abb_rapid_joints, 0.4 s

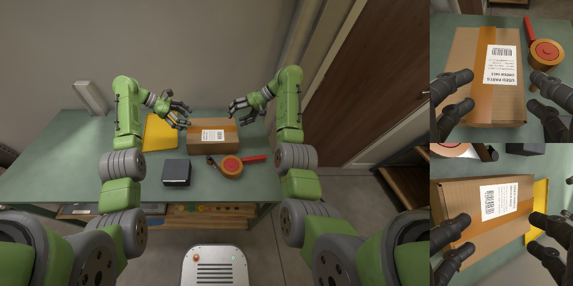R joints 7 36 41 36 107 -149 -20, 639 -99 1084, -2 67 -74, -3 74 67, 61, tips 19 -40 147, 18 37 147, -18 37 147, -18 -39 147. L joints 13 28 55 25 107 -140 61, 629 127 1082, 3 -77 -64, -100 -4 0, 60, tips 18 38 147, 18 -38 147, -18 -39 147, -18 38 147. Torso joints 737. Base. Head 0 52. Camera 109 0 1576, 61 0 -79, 0 -100 0
T_ROB_R: MoveAbsJ [7.0,36.1,40.9,36.4,106.5,-148.6,-19.7], vmax, fine, tool0;
T_ROB_R: g_MoveTo 61.2;
T_ROB_R: Set_thumb [18.8,-39.8,146.7];
T_ROB_R: Set_index [18.4,37.4,146.7];
T_ROB_R: Set_middle [-18.4,37.4,146.6];
T_ROB_R: Set_ring [-18.4,-39.4,147.0];
T_ROB_L: MoveAbsJ [12.7,27.9,54.6,24.9,106.8,-140.0,61.2], vmax, fine, tool0;
T_ROB_L: g_MoveTo 59.6;
T_ROB_L: Set_thumb [18.4,37.9,146.6];
T_ROB_L: Set_index [18.4,-37.7,146.7];
T_ROB_L: Set_middle [-18.4,-38.9,146.8];
T_ROB_L: Set_ring [-18.4,38.2,146.9];
Set_torso [736.9];
Set_base [0.0,0.0,0.0];
Set_head [-0.1,52.1];

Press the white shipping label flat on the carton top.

T_ROB_R: MoveAbsJ [9.6,38.8,44.2,30.5,111.1,-153.6,-17.2], vmax, fine, tool0;
T_ROB_R: g_MoveTo 60.6;
T_ROB_R: Set_thumb [18.9,-38.5,146.6];
T_ROB_R: Set_index [18.4,37.6,146.6];
T_ROB_R: Set_middle [-18.4,37.6,146.6];
T_ROB_R: Set_ring [-18.4,-38.8,146.9];
T_ROB_L: MoveAbsJ [15.2,31.1,56.7,20.0,110.8,-144.8,63.6], vmax, fine, tool0;
T_ROB_L: g_MoveTo 60.0;
T_ROB_L: Set_thumb [18.4,38.1,146.6];
T_ROB_L: Set_index [18.4,-38.1,146.7];
T_ROB_L: Set_middle [-18.4,-38.7,146.9];
T_ROB_L: Set_ring [-18.4,38.1,146.9];
Set_head [-0.2,52.0];
